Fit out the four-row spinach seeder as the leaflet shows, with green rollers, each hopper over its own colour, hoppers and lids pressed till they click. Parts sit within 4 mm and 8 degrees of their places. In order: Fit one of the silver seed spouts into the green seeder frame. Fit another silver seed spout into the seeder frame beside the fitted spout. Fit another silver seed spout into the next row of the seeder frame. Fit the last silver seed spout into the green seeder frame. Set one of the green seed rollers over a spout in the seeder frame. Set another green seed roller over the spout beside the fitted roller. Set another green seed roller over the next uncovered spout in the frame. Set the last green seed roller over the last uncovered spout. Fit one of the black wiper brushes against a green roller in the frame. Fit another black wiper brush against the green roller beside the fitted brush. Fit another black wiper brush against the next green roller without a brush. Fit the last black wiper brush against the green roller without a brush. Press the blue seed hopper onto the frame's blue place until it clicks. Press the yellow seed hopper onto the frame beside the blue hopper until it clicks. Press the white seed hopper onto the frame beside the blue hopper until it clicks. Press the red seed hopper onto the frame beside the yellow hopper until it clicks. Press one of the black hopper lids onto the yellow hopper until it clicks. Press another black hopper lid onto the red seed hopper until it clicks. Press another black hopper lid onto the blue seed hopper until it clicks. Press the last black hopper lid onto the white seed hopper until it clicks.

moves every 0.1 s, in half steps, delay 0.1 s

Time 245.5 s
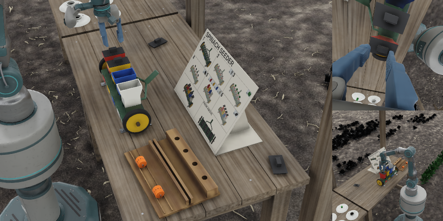C540 R426743647501600500405501468044e344647611

R544526589500488500500
R543540587500488500500
R542546586502488499500
R542550586502490499500
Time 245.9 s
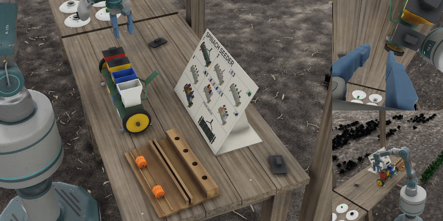C540 R436747665500600499408500460044e358652621

R543550585502490499500
R543550585502488499500
R543550585502488499500
R543550585502490499500
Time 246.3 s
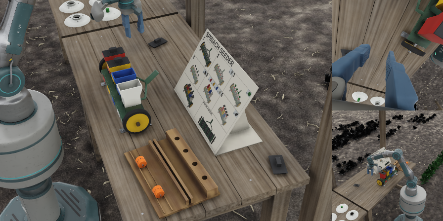C540 R445757683500600499412499453044e371660634

R542550586502490499500
R543550585502488499500
R543550585503488498500
R543552585503490498500
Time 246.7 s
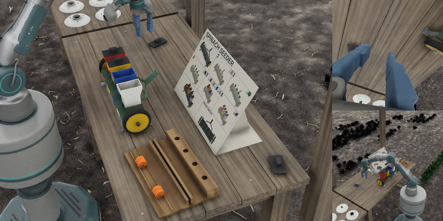C540 R455768702500600499416499446044e384674648

R543550585502490499500
R540548580502490499500
R536546568502490499500
R525536549502492499500
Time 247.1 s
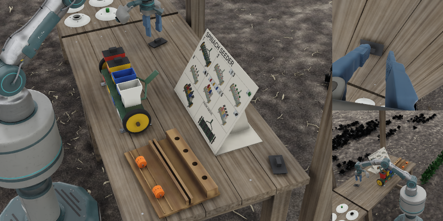C540 R465779720500600499420499440044e394693660

R515524531
R508510514
R501502502502498499500
hold
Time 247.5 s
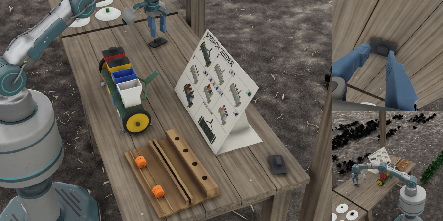C540 R469785728500600499422499437044e398706666

hold
hold
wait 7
R497502495500502500500
R494508495500504500500
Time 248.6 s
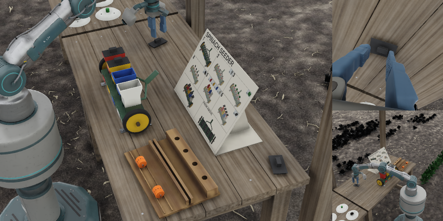C540 R469785727500600500423500436044e398705666

R494514495
R496518498
R498528497
R499534498
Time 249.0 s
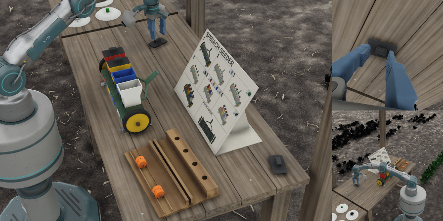C540 R468788727500600500422500438044e398705666

R500528500
R501518502
R501506502
hold
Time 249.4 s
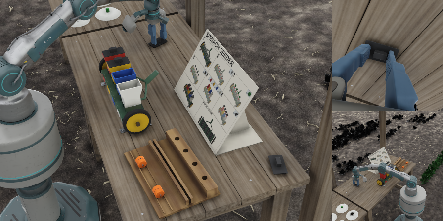C540 R469795727500600500422500438044e399708667

hold
hold
R498498497500502500460
R498498497500502500460
R499498498502500499460
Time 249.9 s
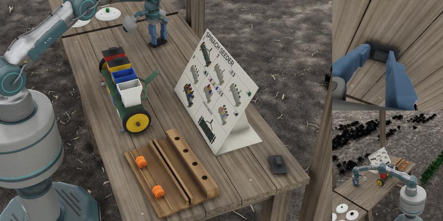C540 R469795727500600500421500438042e399708667

R499496498502500499490
R499496498500500500490
R499498498500500500490
hold
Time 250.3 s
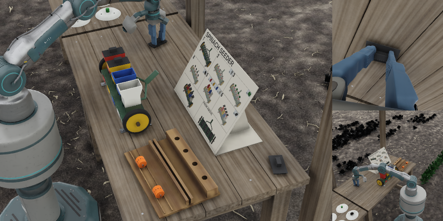C540 R469795727500600500421500438030e399708667

R496496498
hold
hold
hold
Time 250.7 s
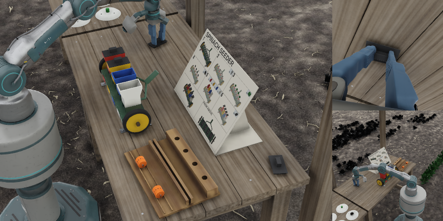C540 R469795727500600500421500438030e399708667

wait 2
R499486498
R499472498
R499448498
R497432492
R490432465500502500500
